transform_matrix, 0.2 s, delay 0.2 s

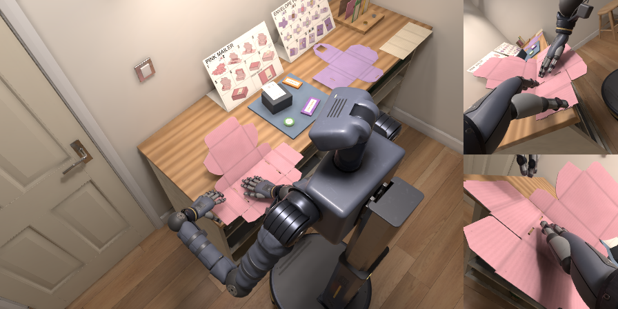R 359 55 790, 17 3 -98, 98 11 17, 30, tips 56 104 74, 27 143 97, 4 155 100, -17 145 98, -40 123 85. L 425 262 873, 4 -27 -96, -12 95 -28, 72, tips 62 -30 120, 22 -114 121, 4 -121 122, -14 -122 115, -34 -113 96. Base. Camera -182 535 2184, 48 -33 -82, -68 -73 -11
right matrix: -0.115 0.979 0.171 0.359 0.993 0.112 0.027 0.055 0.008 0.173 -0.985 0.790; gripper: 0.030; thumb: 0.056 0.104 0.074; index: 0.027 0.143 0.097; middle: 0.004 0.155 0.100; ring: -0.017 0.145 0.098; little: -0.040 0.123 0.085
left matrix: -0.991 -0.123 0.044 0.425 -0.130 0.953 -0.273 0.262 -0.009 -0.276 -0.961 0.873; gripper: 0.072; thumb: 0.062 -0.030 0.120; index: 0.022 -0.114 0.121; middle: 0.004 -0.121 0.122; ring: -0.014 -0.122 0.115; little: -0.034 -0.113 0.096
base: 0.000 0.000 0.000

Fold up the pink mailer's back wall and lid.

right matrix: -0.124 0.991 0.046 0.351 0.992 0.124 0.009 0.052 0.003 0.046 -0.999 0.768; gripper: 0.015; thumb: 0.055 0.104 0.075; index: 0.025 0.140 0.101; middle: 0.011 0.125 0.123; ring: -0.016 0.136 0.108; little: -0.039 0.122 0.086
left matrix: -0.991 -0.124 0.041 0.427 -0.130 0.953 -0.273 0.262 -0.005 -0.276 -0.961 0.871; gripper: 0.096; thumb: 0.018 0.013 0.123; index: 0.021 -0.106 0.124; middle: 0.004 -0.107 0.125; ring: -0.012 -0.107 0.122; little: -0.028 -0.104 0.102
